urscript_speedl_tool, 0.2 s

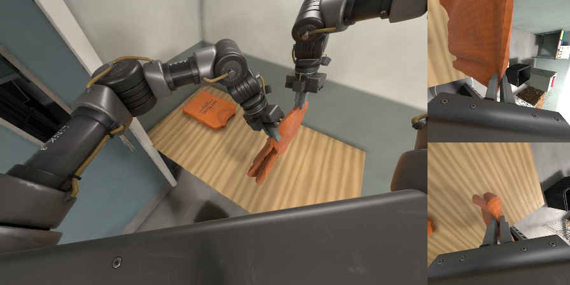R 338 395 442, 24 95 -20, 62 -31 -72, 7. L 206 397 289, 61 74 -28, 49 -63 -61, 7. Base. Head -8 56. Camera 829, 0 83 56, 100 0 0

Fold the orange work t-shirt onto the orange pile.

speedl(in_tool([0.002, 0.004, 0.000, 0.00, 0.00, 0.00]), a=5) # right
rq_move(242) # right
speedl(in_tool([0.000, 0.000, 0.000, 0.00, 0.00, 0.00]), a=5) # left
rq_move(244) # left
set_base([-0.064, -0.002, 0.32])
set_head([0.00, 0.00])
